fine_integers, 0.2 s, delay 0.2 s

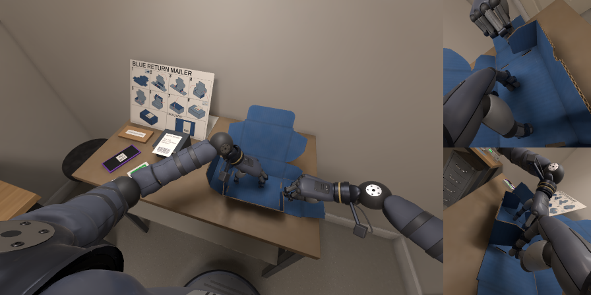R 451 -120 44, 10 40 -91, 3 92 40, 0, tips 11 51 118, 19 42 122, 10 55 126, -10 42 59, -21 41 53. L 482 27 17, 2 0 -100, -19 98 -1, 73, tips 15 -3 124, 24 -91 125, 6 -91 125, -10 -40 66, -22 -39 59. Base. Head 17 49. Camera 120 23 614, 63 20 -75, 30 -96 0
45053,-12030,4356,779,29894,6247,0,1054,5076,11791,1930,4215,12211,984,5502,12573,-961,4186,5870,-2143,4087,5314,48201,2723,1674,-2987,31117,-93,7281,1497,-313,12416,2363,-9094,12527,628,-9093,12501,-1013,-4034,6594,-2167,-3897,5921,0,0,0,3009,8517

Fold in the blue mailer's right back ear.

50133,-18045,6233,3367,30574,5852,0,993,4159,11988,2627,4907,12587,263,5452,12584,-1061,4286,5570,-2157,4245,5007,48090,2780,-115,-2981,31285,-14,7348,1603,-872,12538,2359,-9116,12526,523,-10338,12612,-1016,-4042,6545,-2143,-3889,5918,2,0,-3,3002,8513
